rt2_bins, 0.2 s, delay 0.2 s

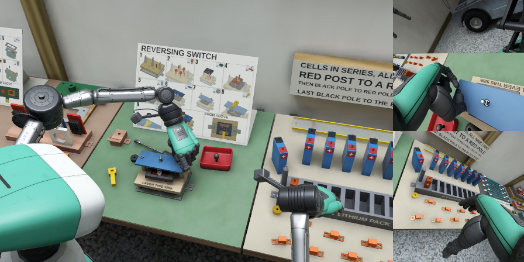R 535 -308 1069, 0 0 -100, 100 0 0, 96, tips 15 -12 123, 21 106 124, 4 106 125, -13 107 122, -28 104 102. L 531 120 947, 0 1 -100, 30 95 1, 6, tips 18 -32 106, 19 -61 108, 7 -45 68, -10 -42 60, -22 -41 55. Base. Camera -41 -550 1926, 50 52 -69, 68 -73 -5

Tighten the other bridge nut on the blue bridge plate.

0 128 128 128 128 128 128 0 128 128 128 128 128 128 128 128 128 128 128 128 128 128 128 128 129 129 128 128 199 238 128 128 128 128 128 128 128 128 128 128 128 129 128 128 128 128 128 128
